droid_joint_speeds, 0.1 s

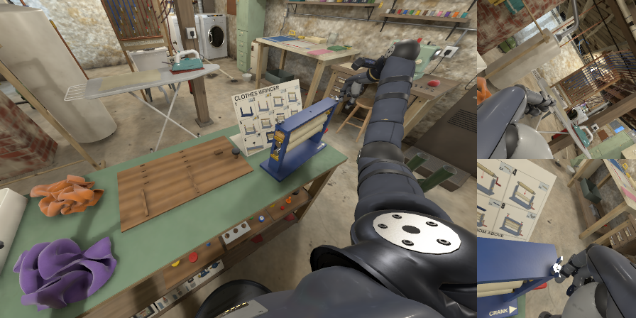R joints 54 56 18 62 30 -95 -17, 499 -711 270, 0 -1 -100, 92 -39 1, 25, tips 15 20 125, 13 78 125, 6 44 74, -10 41 66, -21 40 59. L joints -22 14 42 138 81 -37 56, 414 339 291, 67 -72 17, -73 -68 -3, 96, tips 15 12 123, 21 -106 124, 4 -106 125, -13 -107 122, -28 -104 102. Torso joints 650. Base. Head -26 46. Camera 122 -37 583, 63 -30 -72, -43 -90 0

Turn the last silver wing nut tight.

[0.33, -0.11, -0.31, -0.31, -0.11, 0.15, 0.00, 0.77, 0.000, 0.000, 0.000, 0.003, -0.012, 0.002, 0.000, 0.000, 0.000, 0.000, 0.000, 0.000, 0.000, 0.000, 0.000, 0.01, 0.00, -0.01, 0.02, -0.04, 0.00, 0.03, 0.00, 0.000, 0.000, 0.000, 0.000, 0.000, 0.000, 0.000, 0.000, 0.000, 0.000, 0.000, 0.000, 0.000, 0.000, 0.000, -0.001, 0.000, 0.000, 0.00, 0.00, 0.00]
